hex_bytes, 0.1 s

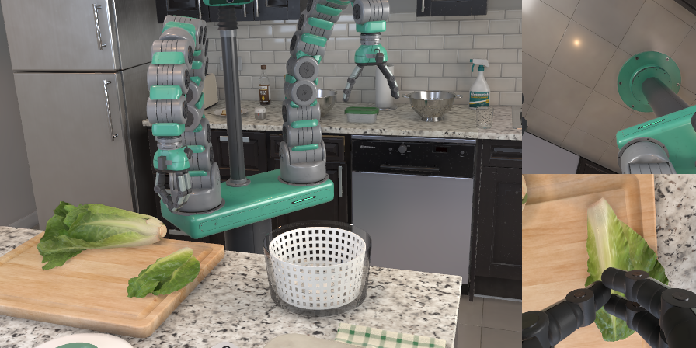R -246 545 1477, -2 100 -5, 90 0 -44, 0, tips 0 -7 144, 12 3 146, -12 3 146. L 303 363 1832, 0 100 0, -99 0 -13, 126, tips 0 75 145, 12 -74 147, -12 -74 147. Camera 726, -2 31 95, 100 5 0

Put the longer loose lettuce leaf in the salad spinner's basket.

814801825800800800F2F800768822800896823800894822800800800800800800000800800800800800800800800800
